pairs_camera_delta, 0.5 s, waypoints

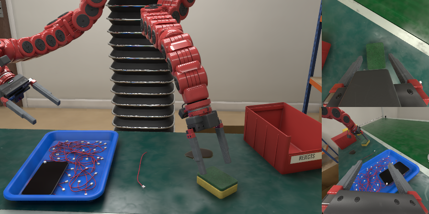R -328 9 925, 82 54 -20, -53 57 -62, 80. L 143 151 866, 27 96 -2, -81 22 -54, 80. Camera 524, 0 -93 -37

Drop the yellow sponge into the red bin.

R: position x=+0 y=+0 z=+0 rotation rx=-0.1 ry=+0.0 rz=+0.0 | L: position x=+6 y=+43 z=+7 rotation rx=-0.2 ry=-0.1 rz=+0.1
